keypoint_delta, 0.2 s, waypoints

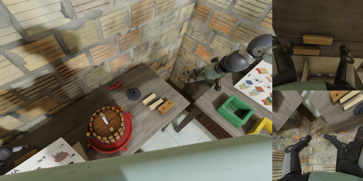R 364 538 438, -3 91 42, -100 0 -7, 34, tips 0 -27 145, 23 103 129, 0 25 146, -23 98 133. L -658 780 75, -3 100 4, 79 0 61, 126, tips 0 76 145, 23 -103 129, 0 -74 147, -23 -101 131. Base. Camera 868, 0 84 54, 100 0 0

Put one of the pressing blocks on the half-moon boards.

R500500501504500499495500499t500500500i500500500m500500500r500505495 L501514499499501500499500501t500498500i500500500m500502500r500498498 B500500500
